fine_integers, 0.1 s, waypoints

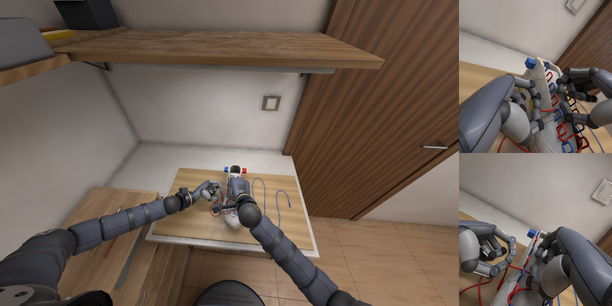R 507 31 966, 39 26 -88, 91 5 42, 5, tips 17 32 106, 18 62 108, 7 44 74, -10 40 66, -22 39 59. L 498 69 939, -1 -93 -37, -100 1 0, 0, tips 18 -37 107, 23 -49 108, 6 -45 63, -10 -43 56, -22 -42 51. Base. Camera 132 7 1560, 71 6 -70, 8 -100 0
50684,3127,96622,19604,21876,7152,544,1742,3234,10635,1798,6179,10797,660,4376,7369,-979,4049,6625,-2152,3880,5949,49763,6923,93879,14752,-14919,9958,0,1805,-3738,10659,2317,-4860,10756,649,-4452,6295,-1015,-4276,5620,-2192,-4154,5105,0,0,0

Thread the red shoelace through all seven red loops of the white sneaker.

50684,3129,96623,19604,21877,7153,429,1746,3241,10635,1776,6086,10781,658,4384,7387,-981,4053,6641,-2054,3866,5958,49730,6902,93808,14835,-14984,9896,0,1772,-4255,10397,2097,-4414,10452,647,-4453,6284,-1029,-4320,5656,-2113,-4164,5186,0,-3,-11
